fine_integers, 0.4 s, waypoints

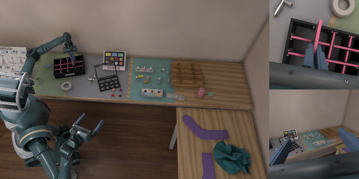R 385 -356 1344, 82 57 -7, 56 -79 24, 110. L 454 459 963, -11 -39 -91, -96 27 0, 5. Base. Camera 335 -959 2424, 25 51 -82, 89 -45 -1
38510,-35605,134430,-19467,-8741,-19567,11000,45437,45906,96310,16873,-22183,3555,499,0,0,0

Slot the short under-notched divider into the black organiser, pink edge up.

38497,-35614,134434,-19465,-8739,-19572,11000,45419,45899,95364,16848,-22230,3557,0,6,-2,0
